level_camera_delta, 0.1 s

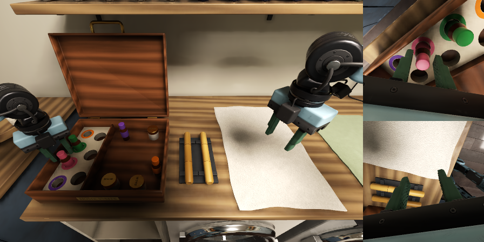R 258 304 271, 0 100 0, 43 0 -90, 50. L -392 416 302, 0 100 0, 75 0 66, 36. Base. Head 0 42. Camera 501, 0 67 74, 100 0 0

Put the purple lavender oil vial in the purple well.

R500500500 L500495500500500500500 B500500500 E500500
